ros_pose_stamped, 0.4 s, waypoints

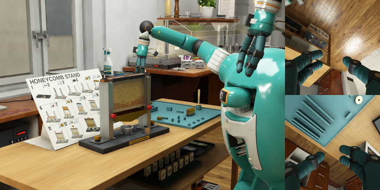R 259 -639 227, 17 -8 -98, 28 96 -3, 27, tips 0 -23 144, 12 21 146, -12 21 146. L 376 324 365, 26 -10 -96, 44 90 3, 38, tips 0 28 146, 12 -27 146, -12 -27 147. Base. Camera 1004 1061 480, -41 -89 -19, -91 41 0
right_pose: {position: {x: 0.2587, y: -0.6392, z: 0.2269}, orientation: {x: 0.137, y: 0.986, z: -0.030, w: 0.092}}
right_gripper: {position: 0.0271}
right_thumb: {thumb_x: 0.0000, thumb_y: -0.0234, thumb_z: 0.1443}
right_index: {index_x: 0.0115, index_y: 0.0209, index_z: 0.1460}
right_middle: {middle_x: -0.0115, middle_y: 0.0207, middle_z: 0.1461}
left_pose: {position: {x: 0.3760, y: 0.3239, z: 0.3648}, orientation: {x: 0.226, y: 0.964, z: -0.018, w: 0.138}}
left_gripper: {position: 0.0379}
left_thumb: {thumb_x: 0.0000, thumb_y: 0.0283, thumb_z: 0.1457}
left_index: {index_x: 0.0115, index_y: -0.0268, index_z: 0.1465}
left_middle: {middle_x: -0.0115, middle_y: -0.0266, middle_z: 0.1467}
base: {forward: 0.0000, left: 0.0000, turn_left: 0.000}

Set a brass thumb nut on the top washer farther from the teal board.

right_pose: {position: {x: 0.1736, y: -0.7431, z: 0.1595}, orientation: {x: 0.304, y: 0.949, z: -0.035, w: 0.078}}
right_gripper: {position: 0.0321}
right_thumb: {thumb_x: 0.0000, thumb_y: -0.0253, thumb_z: 0.1456}
right_index: {index_x: 0.0115, index_y: 0.0239, index_z: 0.1471}
right_middle: {middle_x: -0.0115, middle_y: 0.0240, middle_z: 0.1467}
left_pose: {position: {x: 0.3763, y: 0.3239, z: 0.3647}, orientation: {x: 0.226, y: 0.964, z: -0.018, w: 0.137}}
left_gripper: {position: 0.0380}
left_thumb: {thumb_x: 0.0000, thumb_y: 0.0284, thumb_z: 0.1457}
left_index: {index_x: 0.0115, index_y: -0.0269, index_z: 0.1464}
left_middle: {middle_x: -0.0115, middle_y: -0.0266, middle_z: 0.1469}
